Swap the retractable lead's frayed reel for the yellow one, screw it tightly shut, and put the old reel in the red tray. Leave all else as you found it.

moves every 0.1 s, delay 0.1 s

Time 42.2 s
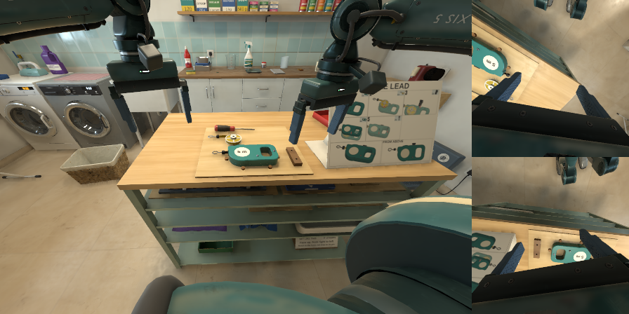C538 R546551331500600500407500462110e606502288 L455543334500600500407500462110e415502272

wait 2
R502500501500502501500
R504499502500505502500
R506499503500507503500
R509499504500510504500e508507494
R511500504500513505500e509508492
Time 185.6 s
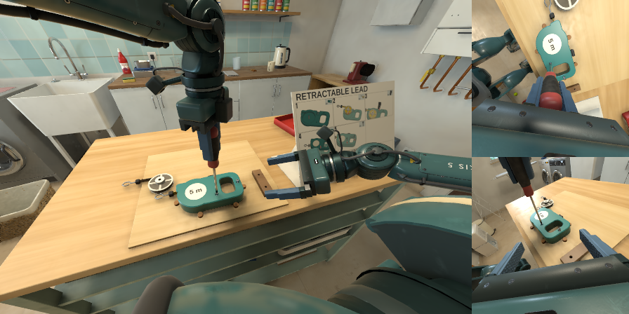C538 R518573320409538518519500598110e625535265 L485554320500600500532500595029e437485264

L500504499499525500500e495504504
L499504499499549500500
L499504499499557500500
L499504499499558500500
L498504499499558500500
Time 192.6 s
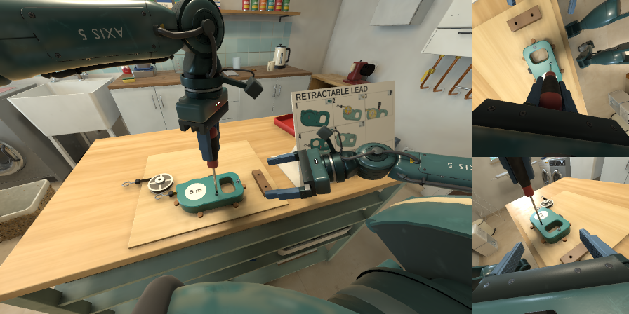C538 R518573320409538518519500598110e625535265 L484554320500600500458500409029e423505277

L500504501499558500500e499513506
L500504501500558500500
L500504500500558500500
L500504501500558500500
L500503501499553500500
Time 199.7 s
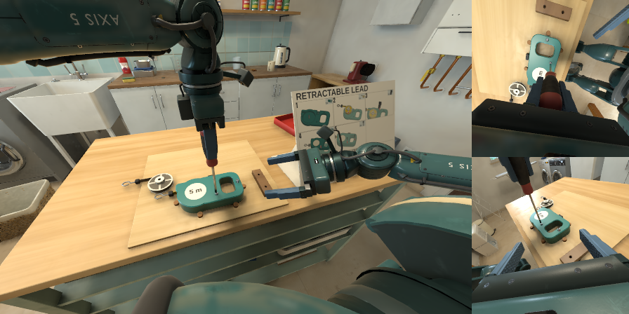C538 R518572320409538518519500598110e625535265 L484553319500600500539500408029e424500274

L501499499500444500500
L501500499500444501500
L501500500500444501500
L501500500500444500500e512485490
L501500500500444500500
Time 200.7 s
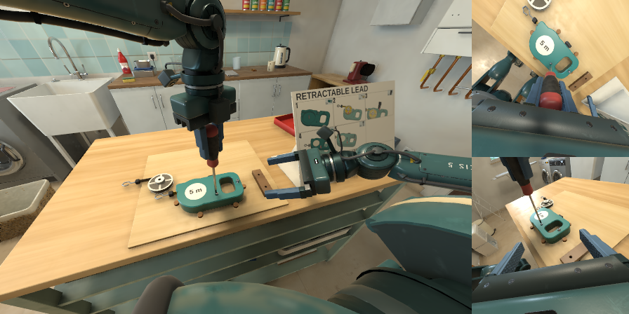C538 R518573320409538518519500598110e625535265 L485553319500600500559501581029e435486265

L500508500500489500500
L500507500
hold
hold
L499504500499522500500e496504504
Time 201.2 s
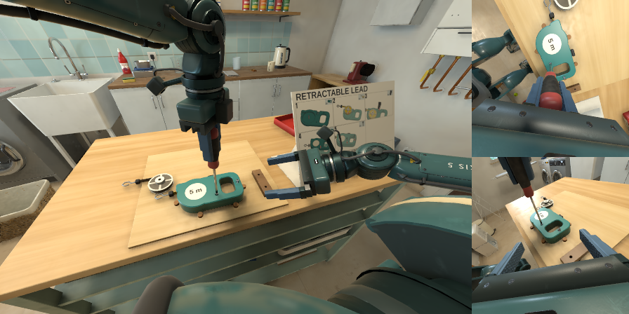C538 R518573320409538518519500598110e625535265 L485554319500600500533499594029e437484264

L499504500499543500500
L499504499499552500500
L499504499500553500500
L499504499500553500500
L499504500499553500500
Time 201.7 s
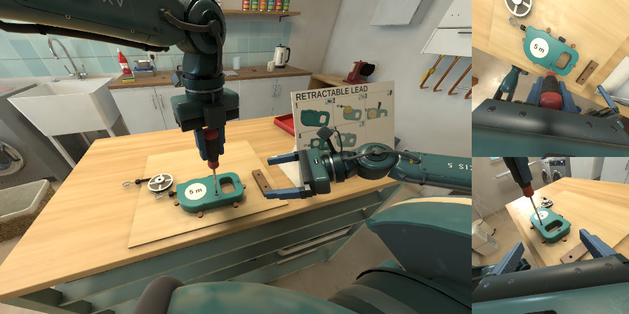C538 R518573320409538518519500598110e625535265 L485554319500600501594500534029e431490268

L498504500499553500500
L498504500499553500500e490513508
L498504500499553500500e492513508
L499504500499553500500e492514508
L499504501499553500500
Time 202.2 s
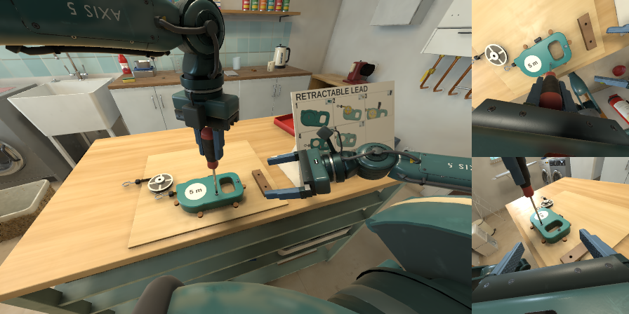C538 R518573320409538518519500598110e625535265 L484554319500600500581500441029e426497272

L499504501500553500500
L499504501500554500500
L499504501500553500500
L499504501499553500500
L499504501499553500500e497512506
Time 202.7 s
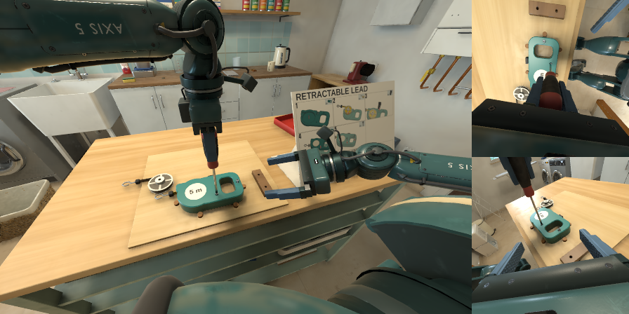C538 R518573320409538518519500598110e625535265 L484554320500600500507500400029e424503276

L499504501500553500500e497511505
L499504501500550500500e497511505
L499504501499532500500
L500504500499514500500
hold
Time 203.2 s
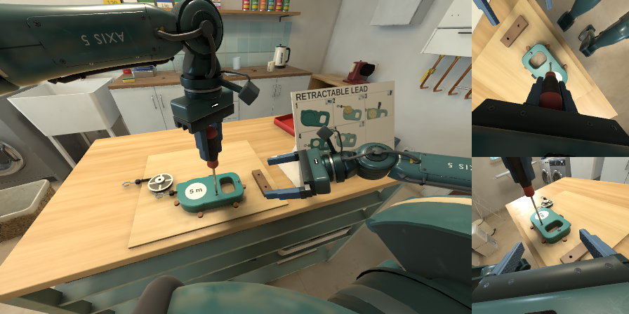C538 R518573320409538518519500598110e625535265 L484555320500600500437500422029e422508278

hold
L500504500500518500500
L500504500500532500500
L500504500499525500500
hold
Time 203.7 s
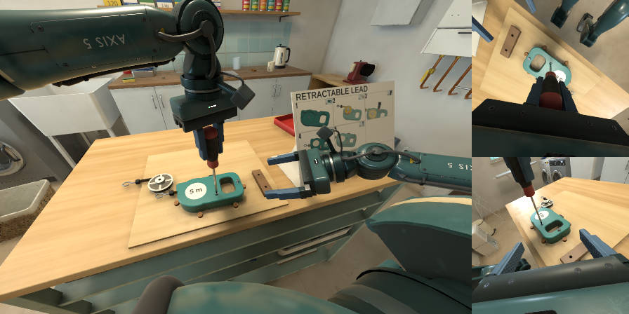C538 R518573320409538518519500598110e625535265 L484555320500600500419500441029e422509279

hold
hold
L499502500500496500500
L499499500500491500500
L499495500499493500500
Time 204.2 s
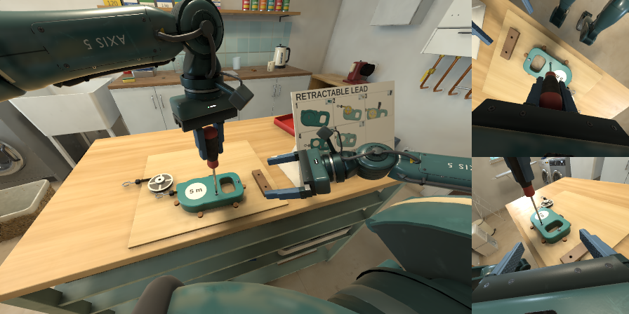C538 R518573320409538518519500598110e625535265 L484554320500600500420500440029e422509279

L500491500499493501500
L501491500500476501500
L501495501500456500500
L502498502500447500500e504487494
L504499502500445500500
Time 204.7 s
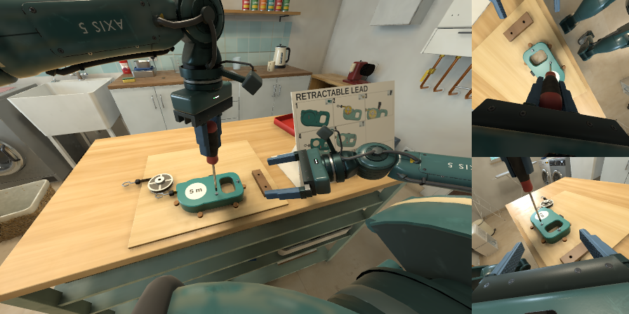C538 R518573320409538518519500598110e625535265 L484551320500600499458499409029e424506278

L505499503501445501500
L506500504501445501500
L507500505500445500500
L508500505500444500500e515489495
L509500506500444500500e517488495
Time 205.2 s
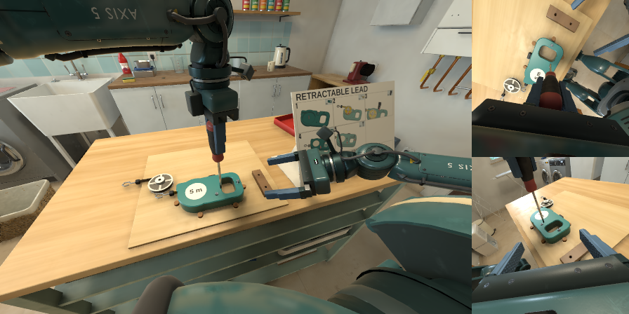C538 R518573320409538518519500598110e625535265 L488551322500600499557499418029e429500276

L510500506501445500500
L509500507501445500500
L509500507500445501500
L510499507500445500500
L510500506500445500500
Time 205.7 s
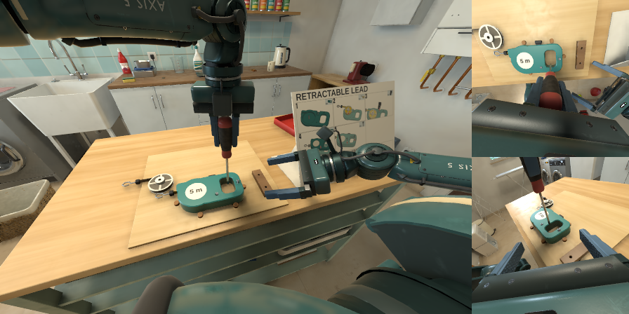C538 R518573320409538518519500598110e625535265 L494551326500600500598500518029e440495273

L509500506500444500500
L508500507500445501500e523496495
L508500507500445501500e519499498
L507500506500445500500e512504502
L505500505500445500500e505507505
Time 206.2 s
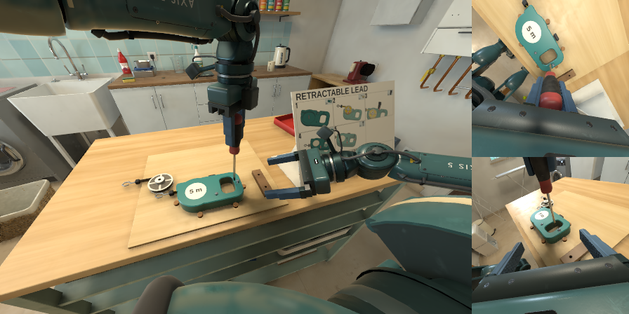C538 R517573320409538518519500598110e625535265 L498551329500600500544500590029e449494272

L504500504500444500500e500510508
L504500503500444501500e499509507
L502500502500448500500e499507505
L501501501500468500500
L500502500500489500500
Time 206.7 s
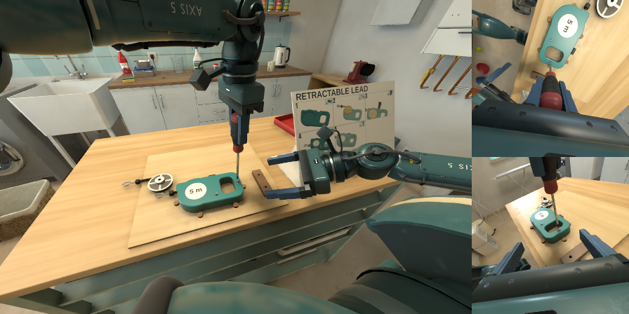C538 R518573320409538518519500598110e625535265 L500551331500600500449500586029e450498275

L500502500
L500502500500500500500
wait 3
L500499500
L501499499
L501501499
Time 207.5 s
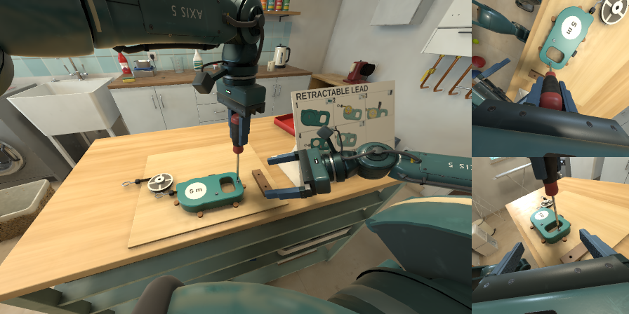C538 R518572320409538518519500598110e625535265 L500552331500600500446500584029e450498275

L500504500
L500506500
L500505499
L500505499
hold
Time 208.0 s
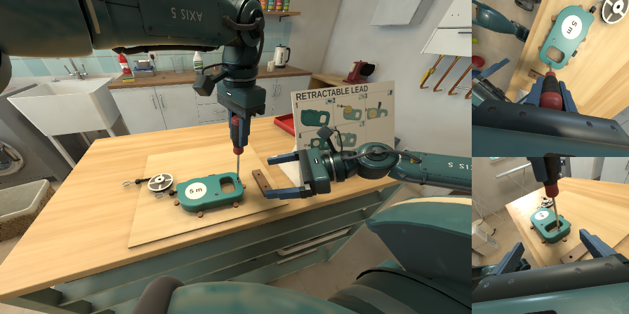C538 R518572320409538518519500598110e625535265 L500553331500600501446500584029e450498275

hold
L500505500499523501500
L500505499499546501500
L500504499499555500500
L499504499499556500500
L499504499499556500500
